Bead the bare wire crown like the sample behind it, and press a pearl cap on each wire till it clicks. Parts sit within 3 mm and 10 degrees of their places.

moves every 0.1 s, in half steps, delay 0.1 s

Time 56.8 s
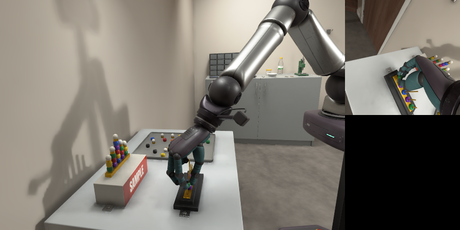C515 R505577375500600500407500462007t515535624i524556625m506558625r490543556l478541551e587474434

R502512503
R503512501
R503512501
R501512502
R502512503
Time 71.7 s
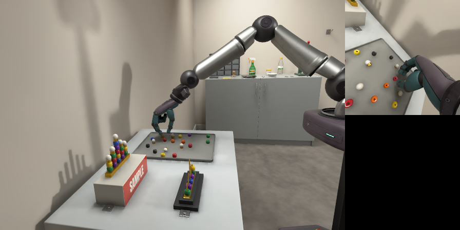C515 R487579480500600500400500494019t515530625i524564626m506565626r490540566l479540559e591482490

hold
hold
R502498496
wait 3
R502500499
R502514499
R502530499
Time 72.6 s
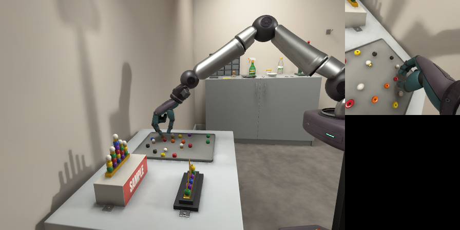C515 R487579479500600500400500494019t515530625i524564626m506565626r490540566l479540559e591482490

R502540499
R502536499
R503526501
R503516501
hold
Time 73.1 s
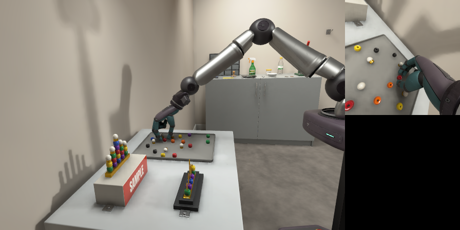C515 R487586479500600500400500494019t515530625i524564626m506565626r490540566l479540559e588485490

hold
R502498499
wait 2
Rt500506500i500494500m500494500
hold
Rt500506500i500494500m500494500
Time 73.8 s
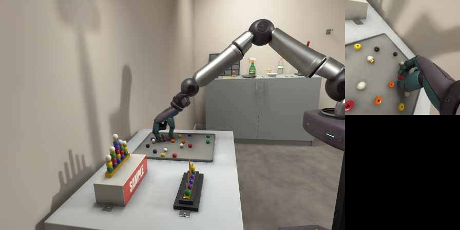C515 R487587479500600500400500494014t515532625i524561626m506562626r490540566l479540559e588485489

Rt500506499i500493499m500494499
Rt500502499i500498499m500498499
Rt501507498i499497499m500496498
Rt502513496i498496498m499495497r500500497l500500497
Rt502515495i498494498m499494497
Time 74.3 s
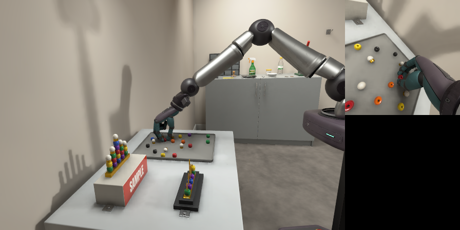C515 R487587479500600500400500494008t515535625i524557626m507558626r490540566l479540559e588485489

R503488493r500500497
R507472481i499492497m500493497r500500497l501501498
R513454457t501513496l501501498
R520446426r500500497l500501498
R526444402
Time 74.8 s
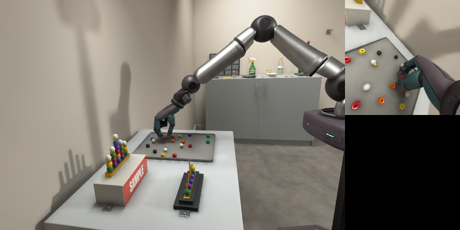C515 R488582475500600500400500494006t515536624i524557625m506558625r490540561l479541555e589482487

R530450385i498493498r500501497l500500498
R533458378
R534464376t500513496r500501498l500501498
R534468376e516462412
R534470376r500501498l500501498
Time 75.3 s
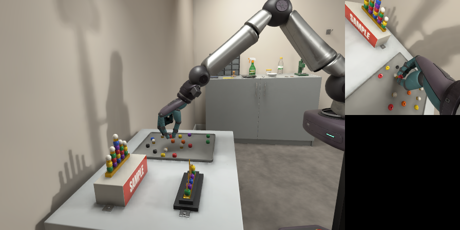C515 R495573450500600500400500495006t515536624i524557626m506558625r490541558l478541552e592470469

R534474376
R534478376
R534480373
R534484373
R534488376
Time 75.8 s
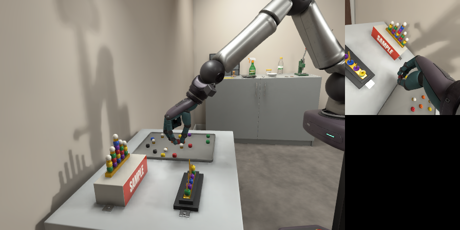C515 R502568422500600500400500495006t514536625i524557626m506558625r490542556l478542551e597464450

R532492381
R530498392
R526504409
R520510434
R514514458
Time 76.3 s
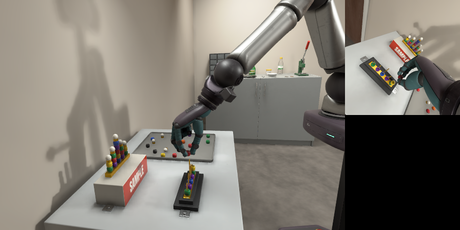C515 R508567398500600500400500494006t514536625i524557626m506558625r490542556l478542551e601463433

R510514478
hold
R502502499
hold
hold
hold
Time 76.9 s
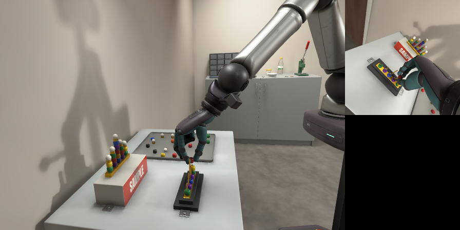C515 R509570394500600500400500495006t514536625i524557626m506558625r490542556l478542551e601464428

hold
R502498503
Rm500494497r499501500
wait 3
R501502502
R503508501
R503512501
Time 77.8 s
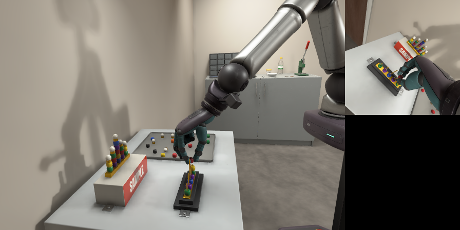C515 R509570394500600500400500495006t514536625i524557626m506558625r490543556l478542551e601464429

R503512501
R501512502
R501512502
R502512503
R502512503
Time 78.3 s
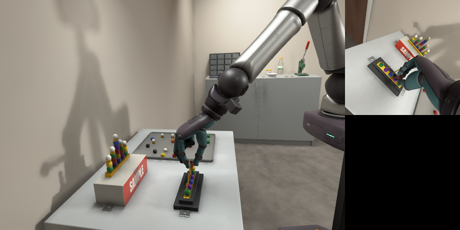C515 R509573394500600500400500494006t514536625i524557626m506558625r490543556l478542551e600465427

R502510503
R503512501
R503512501
R501512502e492506498
R501512502e490506499
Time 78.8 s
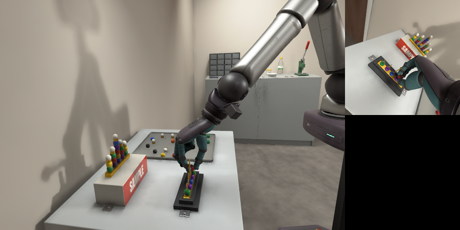C515 R509576394500600500400500494006t514536624i524557626m506558625r490543556l478542551e599466425

R502512503
R501510502
R501510502t501514495i499493497m500494498
R501506502
hold
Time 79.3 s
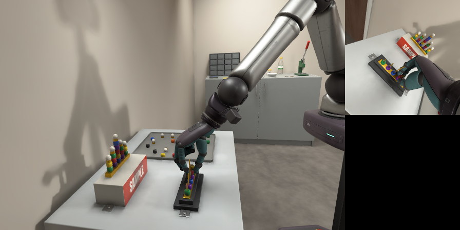C515 R509579394500600500400500494006t514536624i524556625m507558626r490543556l478542551e597468425

hold
hold
Rt501507498i499496499m500497499
Rt500499500i500499500m500499500
Rt500498500i500502500m500502500
Rt500496500i500504500m500504500
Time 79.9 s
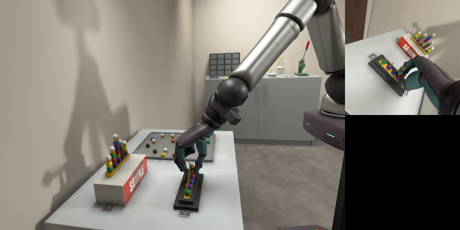C515 R509579394500600500400500494008t514535624i524557626m507559626r490543556l478542551e597468424

Rt500495500i500507500m500506500r500499502l500499501
Ri499506500m500505499r500497503l501498505
Rt501498500m500502499r500498506l500499504
Ri500501500r500499504l501498504
R503488501r500500503l500499504
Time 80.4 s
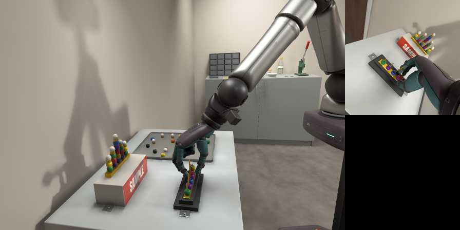C515 R509579394500600500400500494020t514530625i524564626m507565625r490540559l478540554e597468424

R503472501m499499500r500500502l501499504
R500458507500502500500r500500502
R495456519500506500500r500500502
R485464540500512500500r500500502l500500501
R469474568500518500500r500500502
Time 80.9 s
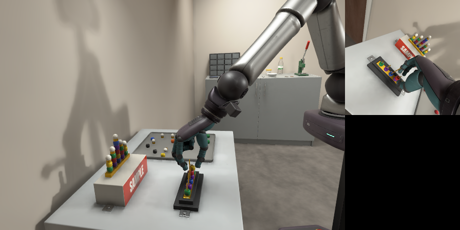C515 R509573394500600500400500496019t515530624i524564626m506564625r490540564l479539559e599465427

R458482592500526500500
R449490612500530500500
R449500619500532500500
R448506621500534500500
R449514619500534500500
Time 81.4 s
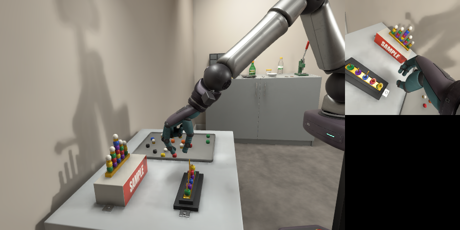C515 R500570413500600500401500514019t515530624i524564626m506564625r490540566l478539560e596466433

R450520613500532500500
R456524600501528502500
R464528583501522502500
R476528560501516502500e470528512
R485528537500510500500
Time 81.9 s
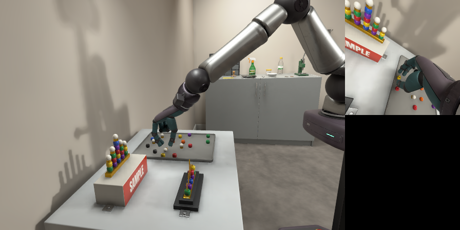C515 R489575438500600500407500537019t515530624i524564626m506564625r490540566l478539560e587473437

R494520520
hold
hold
hold
R503516501
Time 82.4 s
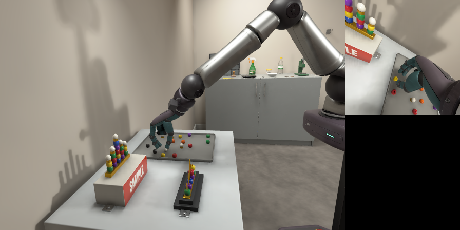C515 R487579441500600500408500540019t515530624i524564626m506564625r490540566l478539560e585475438

R501532502
R503542501
R501536502
R502524499
R503516501
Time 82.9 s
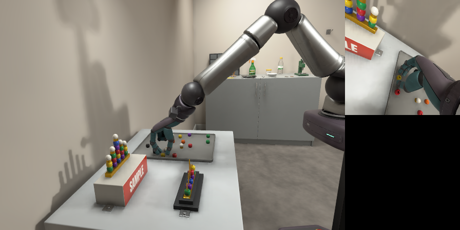C515 R487585441500600500408500540019t515530624i524564626m506564625r490540566l478539560e583478436

hold
hold
R501498502
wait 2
Rt500505500i500494500m500495500
hold
Rt500505500i499494500m500495500
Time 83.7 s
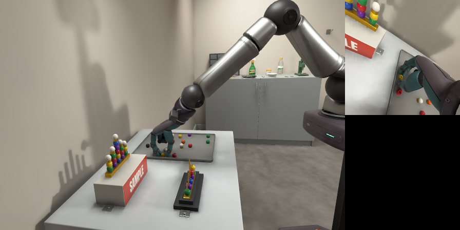C515 R487587441500600500408500540014t515532624i524561626m506561625r490540566l478539560e582479435

Rt500505500i499494500m500495500
Rt500501500i500498500m501500500
Rt501506498i499497498m500498498
Rt501511496i499495497m500496497r500500497l501500498
Rt501514495i499494497m499494497
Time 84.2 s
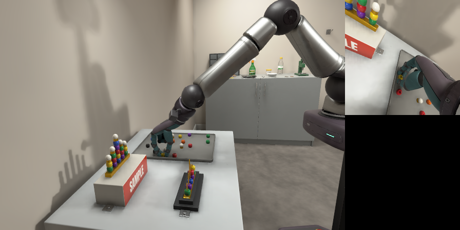C515 R487587441500600500408500540009t515534625i524558626m506559625r490540566l478539559e582479435

R503490501i499493498r500500497l501501497
R503476498m500494498r500500497l501500497
R508460483498496501500t500508497i498495498m500495498l501500497
R518448461498490501500t500506498i499496498m500496498r500500497l500500498
R529440433500484500500r500501497l500500498
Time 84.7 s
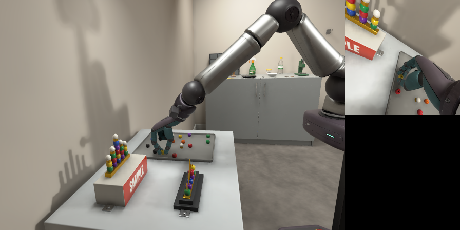C515 R488583439500600500408500539006t515536624i524557625m506558625r490540561l479539555e584477436

R539436410500478500500t500507498m500497499l500500498
R542438396500474500500t500509498i499495499r500501498l500501498
R544442393500472500500t500510497i498494499m500496499r500501498
R544446388500470500500t501511497i498493498m500495498l500501499
R546450389500470500500r500501499l500501499
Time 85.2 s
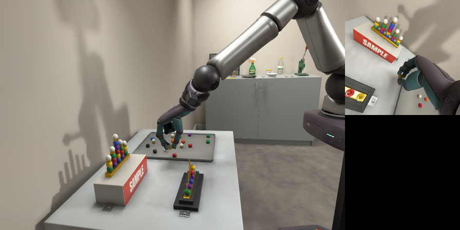C515 R496570419500600500403500522006t515536624i524558626m506558625r490541557l479540552e593468433

R545456387500472500500l500501499
R546462392500472500500r499501499l500501499
R542472401499474498500e517490494
R536482414499478498500e510496496
R527494437500484500500
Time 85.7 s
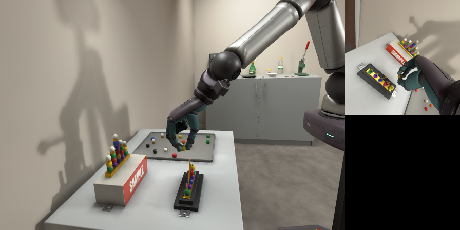C515 R505562395500600500400500501006t514536624i524557625m506557625r490542556l478542551e601463431

R519506458500490500500
R512512478498494501500
hold
hold
hold
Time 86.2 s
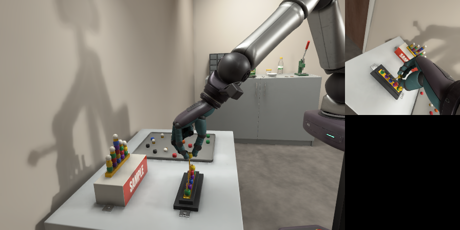C515 R508563388500600500400500495006t514536624i524558626m506557624r489542556l478542551e601464429

R501498502
R501502502t504511496r500501500
R501506502
R501510502
R501510502
R501510502
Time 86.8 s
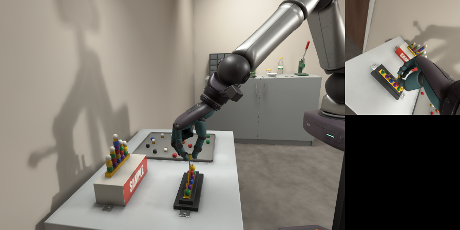C515 R508565388500600500400500495006t516536624i524558626m506557624r490543556l478542551e601464428

R501508502
hold
Rt500511497i498492497m500497499
hold
hold
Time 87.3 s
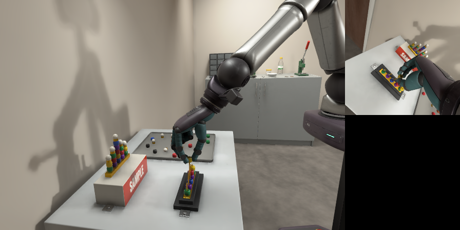C515 R508566388500600500400500495006t515536624i524558625m506557625r490543556l478542551e600465428

R502518503
R502536503
R504554502
R503554501t504511496
R504548502
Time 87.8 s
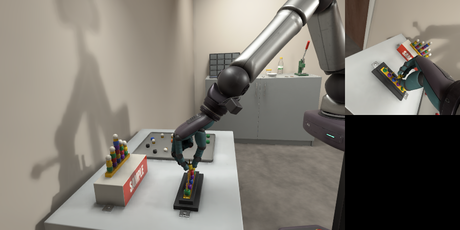C515 R508574388500600500400500495006t513536624i524558625m506557625r490543556l478542551e598468424

R502538503
hold
R501510502
R501500502500500500500t503507498i499493498m500498499
hold
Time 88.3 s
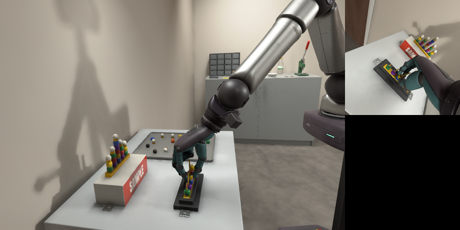C515 R508579388500600500400500495007t514536624i524558626m506557625r490543556l478542551e596470422

hold
hold
Rt502505499i499496499m500499500
Rt500501500i500499500m500499500
Rt500499500i500502500m500502500
Rt500497500i500504500m500504500
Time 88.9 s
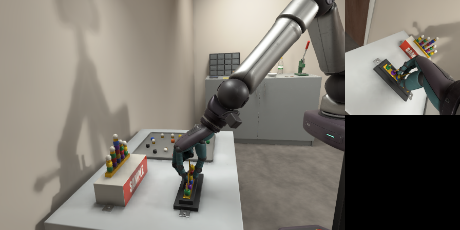C515 R508579388500600500400500495008t514535624i525559626m506557625r490543556l478542551e596470422

Rt500496500i500505500m500505500
Ri500503500
Ri500503500m500502500r500500503l500500502
Rt501499500i499501499m500501500r500498506l500499504
R501492502m500501500r500499504l501497504
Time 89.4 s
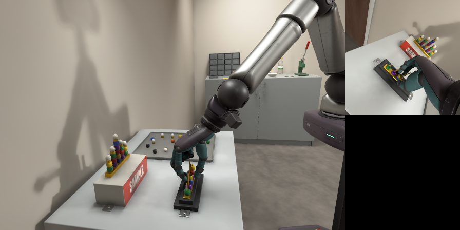C515 R508579388500600500400500495018t514531624i524564626m506563625r490542559l478541553e596470422

R501474502r500498506l501498505
R501456502t500499500r500498504l500500503
R502446503l500501503
R501448509500502500500r500500502l501500502
R498458527500506500500l501500501
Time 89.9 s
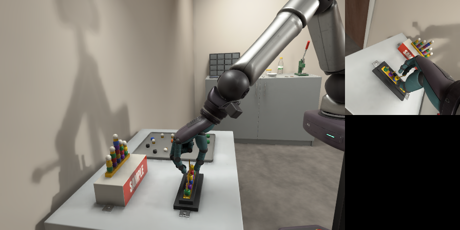C515 R508572388500600500400500495019t515530624i524564625m506563625r490540565l478540558e598467424

R492470552500512500500l501499501
R487482581500518500500
R481492606500522500500
R479502619500526500500
R478510624500528500500e486500530
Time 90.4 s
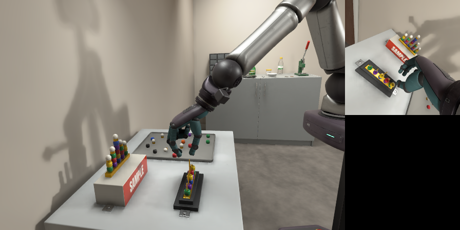C515 R505567402500600500400500506019t515530624i524564625m506563625r490540566l479539559e600464430

R478516624500528500500
R478522624500528500500
R478528617500526500500
R481532606500524500500
R484532588500520500500
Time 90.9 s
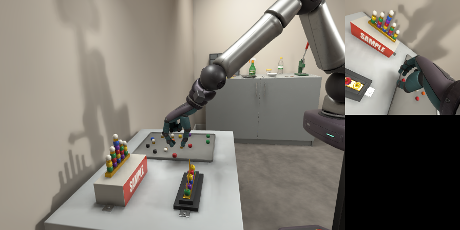C515 R500572428500600500404500527019t515530624i524564625m506563625r490540566l479539559e597465435

R489532566501516502500
R496530543
R499522522
R501514509500502500500
R500504504
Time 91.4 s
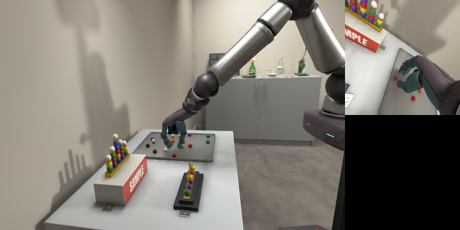C515 R498579440500600500406500535019t515530624i524564625m506563625r490540566l479539559e592469436

hold
hold
hold
R503514501
R503530501
R503542501
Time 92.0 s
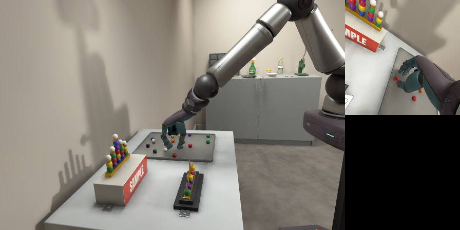C515 R498581440500600500407500536019t515530624i524564625m506563625r490540566l479539559e590470435

R501538502
R501526502
R501514502
R501506502
hold
